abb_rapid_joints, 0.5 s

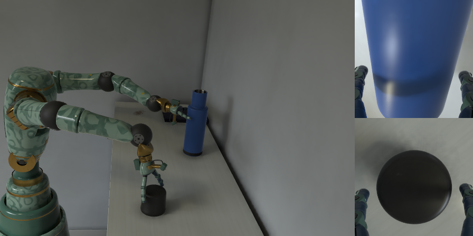R joints -43 124 31 57 -67 66 -64, 476 -497 966, 26 -18 -95, -59 -81 -1, 83, tips 0 -50 96, 0 49 97. L joints 106 -3 -112 47 -15 -15 39, 653 -132 1067, 83 -56 0, 56 83 0, 83, tips 0 50 96, 0 -49 97. Torso joints 300. Camera 368 -1389 1567, 16 91 -38, 99 -13 9
T_ROB_R: MoveAbsJ [-43.4,123.6,30.9,56.6,-66.7,65.7,-64.4], vmax, fine, tool0;
T_ROB_R: g_MoveTo 83.2;
T_ROB_R: Set_thumb [0.0,-49.5,96.4];
T_ROB_R: Set_index [0.0,49.0,96.9];
T_ROB_L: MoveAbsJ [106.5,-3.0,-112.2,47.0,-15.2,-15.3,38.8], vmax, fine, tool0;
T_ROB_L: g_MoveTo 83.2;
T_ROB_L: Set_thumb [0.0,49.6,96.4];
T_ROB_L: Set_index [0.0,-49.3,96.7];
Set_torso [300.2];

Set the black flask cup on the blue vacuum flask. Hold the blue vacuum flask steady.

T_ROB_R: MoveAbsJ [-45.4,124.0,31.2,55.6,-66.0,64.4,-65.0], vmax, fine, tool0;
T_ROB_L: MoveAbsJ [103.9,-6.6,-109.5,38.3,-18.5,-10.9,39.3], vmax, fine, tool0;
